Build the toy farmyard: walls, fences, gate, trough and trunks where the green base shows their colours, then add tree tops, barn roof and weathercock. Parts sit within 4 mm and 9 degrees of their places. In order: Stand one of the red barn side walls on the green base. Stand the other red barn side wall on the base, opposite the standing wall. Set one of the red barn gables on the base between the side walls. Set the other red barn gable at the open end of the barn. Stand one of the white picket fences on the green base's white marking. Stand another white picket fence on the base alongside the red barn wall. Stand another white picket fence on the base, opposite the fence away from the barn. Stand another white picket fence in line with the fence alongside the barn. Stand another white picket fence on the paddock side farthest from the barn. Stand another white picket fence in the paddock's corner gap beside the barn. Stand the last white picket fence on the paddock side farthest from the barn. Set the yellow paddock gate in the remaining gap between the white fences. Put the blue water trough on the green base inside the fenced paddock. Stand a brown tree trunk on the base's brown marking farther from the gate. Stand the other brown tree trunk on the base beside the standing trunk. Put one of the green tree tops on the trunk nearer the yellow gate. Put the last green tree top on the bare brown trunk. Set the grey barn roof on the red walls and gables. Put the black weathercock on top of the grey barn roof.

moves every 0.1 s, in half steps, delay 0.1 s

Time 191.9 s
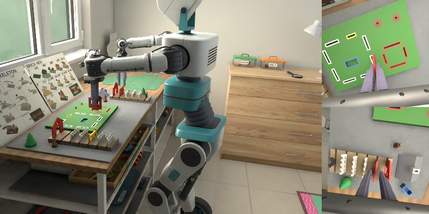C519 R442630721500600500401500517024e516554735 L419633636500600500529500596006e437564561

L508516539501478502500
L505510518503490501500
hold
L500500500500498500500
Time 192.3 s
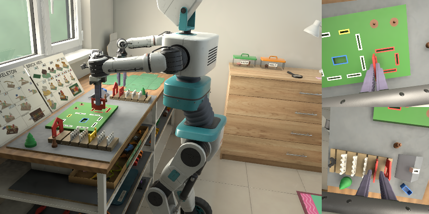C519 R442630721500600500401500517024e516554735 L420636644500600500515500599006e438566571

hold
hold
R499512498500504500500 L499508498
R498524496 L498518501
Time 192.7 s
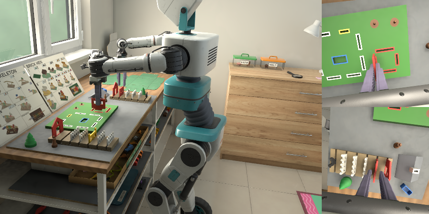C519 R442630721500600500402500517024e516554735 L420636644500600500514500599006e438566571

R499534498 L498522501
R500538500500502500500 L501518502
R500536500 L503516501e500498500
R499530498500500500500 L500516500e501502502
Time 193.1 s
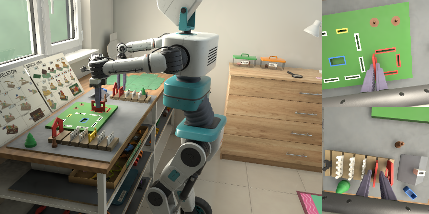C519 R442637721500600500402500520024e515557734 L420641644500600500514500599006e439568571

R500522500 Le501504502
R500514500
R500508500
hold
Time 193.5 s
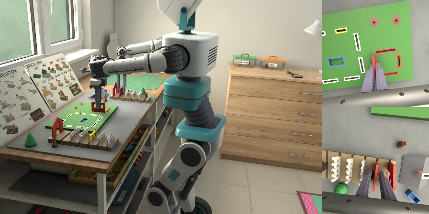C519 R442641721500600500402500519024e515560733 L420642644500600500514500599006e439568571

hold
L500500500
hold
hold
hold
R500500500500500500475 L500500500500500500519
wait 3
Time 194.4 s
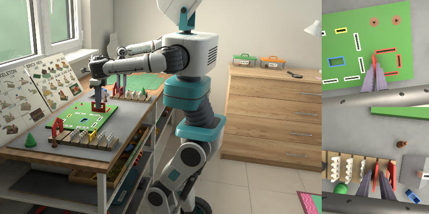C519 R442641721500600500402500519024e515560733 L420642644500600500514500599006e439568571

hold
hold
R500498500
R500484500 L500486500
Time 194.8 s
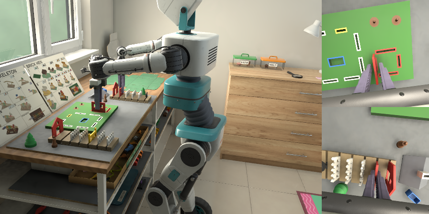C519 R442641721500600500402500519005e515560733 L420642644500600500514500599025e439568571

R500464500 L500468500
R500446500 L500452500
R499438498 L501446497
R498438492500506500500 L496448489500506500500
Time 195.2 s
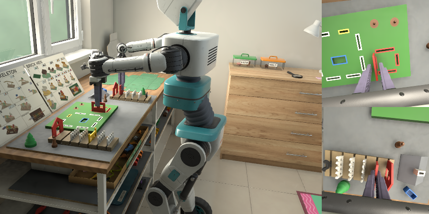C519 R442635721500600500402500519005e515557734 L420635644500600500514500599025e438566571

R493438483500514500500 L491454475500514500500
R487444468499526498500 L483464452498526501500
R484454450499536498500 L471472431498540501500
R480470438502546499500 L465478412499550498500e497482420
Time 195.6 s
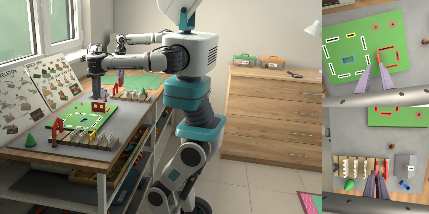C519 R440621717500600500405500530005e514551733 L418625638499600500525500597025e437561565

R476486431500552500500 L462482402499556498500e501482415
R474502428500554500500 L460484399500558500500e508490414
R474514428500556500500 L463488399500560500500e513492415
R475524429501556502500 L462490398498560501500e514492426
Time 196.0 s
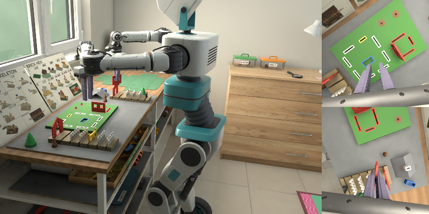C519 R436617703500600500422500563005e506549727 L410621618499600500561500579025e437558547

R475528429501556502500 L460490399498560501500e520492428
R475532429500556500500 L460492399497560499500e523494433
R475534429498556501500 L460494399499560498500e524494439
R475536429499556503500 L462496398500560500500e524496444
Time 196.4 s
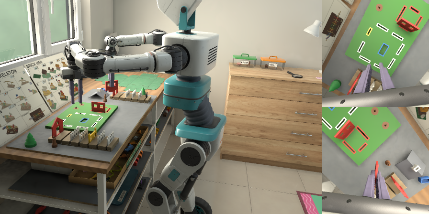C519 R430623687501600500455500589005e498551718 L402619595499600500589501545025e442556531

R475534429501554502500 L461498400498560501500e523494451
R479532432500552500500 L464502406498556501500
R479530441500546500500 L467506415498550501500
R485528456500536500500 L476512436498538501500
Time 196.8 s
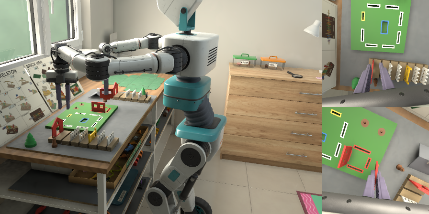C519 R425631671500600500494500600005e491556707 L394619574500600501600500502025e447556520

R491524471501524502500 L484514459498526501500
R494514485499512503500 L490510478500514500500
hold
L500500500
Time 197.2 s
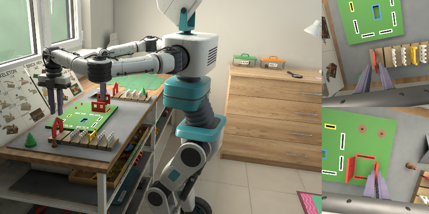C519 R423636664500600500514500599005e488559700 L390621563500600501598500481025e449556516

hold
hold
R500508500 L501510502
R498516501 L501524502
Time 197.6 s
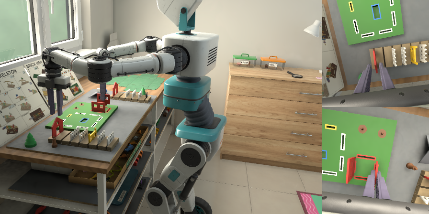C519 R423636664500600500514500599005e488559701 L390621563500600501598500481025e449556516

R498520501 L501540502
R500516500 L498546501
R499516498 L498544501
R500516500 L500536500
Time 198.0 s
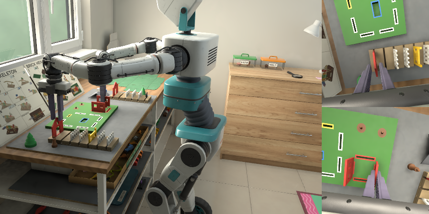C519 R423640664500600500514500599005e488561700 L390628563500600500598500481025e449559516

R500512500 L500526500
L500516500
L500510500
hold
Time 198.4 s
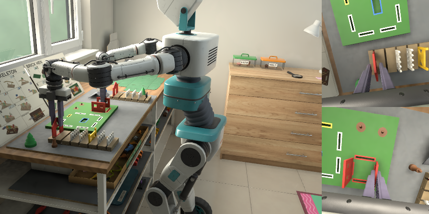C519 R423641664500600500514500599005e488562699 L390634564500600500598501481025e449561517

hold
hold
R500504500502500499519 L500500500499500498476
hold
L498500501
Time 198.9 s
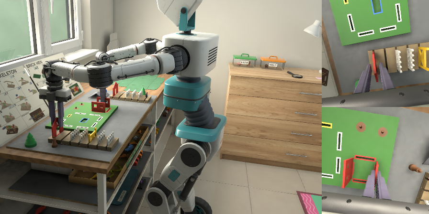C519 R423641664500600500514500599005e488562699 L390635563500600500598500481025e449561517

hold
hold
hold
R500492500 L500494500
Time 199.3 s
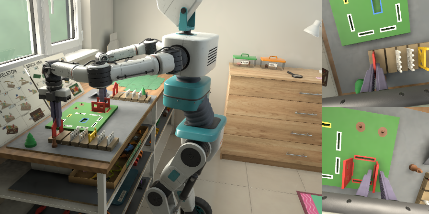C519 R423642664500600501514499599024e488562699 L390635564501600500598499481006e449561517

R500474500 L500482500
R500456500 L500470500
R500448500 L500464500e501480497
R502448504499496498500 L502462504
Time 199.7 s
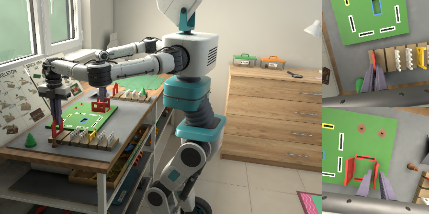C519 R423637664500600501514499599024e488559700 L390631564500600500598500481006e449560517

R502452512499490498500 L505466518
R505460525500482500500 L509470541
R507468542498468501500 L515472569
R509474559500456500500 L520474591500498500500
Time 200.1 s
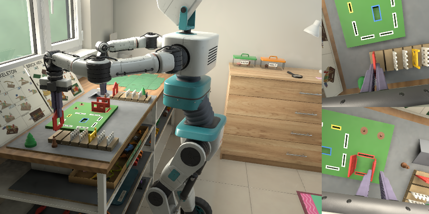C519 R423627667500600500507500600024e489553702 L391624568500600500598500481006e448557518

R511480569500450500500 L525476607
R513484573500446500500 L527476615500498500500e470488566
R512486576499444498500 L526478618
R512488576499444498500 L526478618
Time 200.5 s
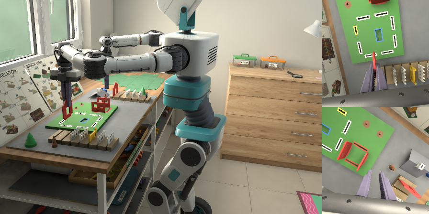C519 R425622681500600500470500596024e494551712 L396619590500600500598500483006e442556531

R511490574500444500500 L527480615502498499500
R513490573500444500500 L527482615
R513492573500444500500 L526484618501498502500
R512496576500444500500 L525486616501498502500
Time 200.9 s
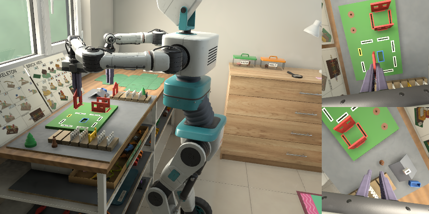C519 R428619698500600500434500575024e500550720 L402614616501600500599499484006e437554550

R512498576500444500500 L525490616
R512502571500446500500 L526496614500498500500e512486605
R511506567502450499500 L523504604
R510510556502458499500 L519510588501498502500
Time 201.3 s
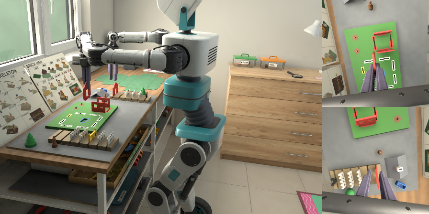C519 R430619714500600499409500542024e505550725 L407612641501600499599499485006e437553573

R507512537500470500500 L515520560
R503510521500482500500 L508520535
R500504509 L501512515
R499500503500498500500
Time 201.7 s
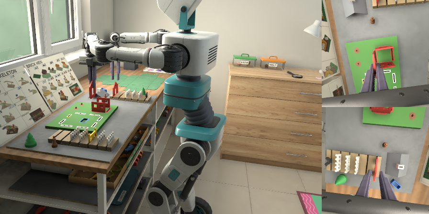C519 R432621723500600500402500519024e506551727 L410615655500600499599500486006e441553587

R500500500
hold
hold
R500514500 L501516497
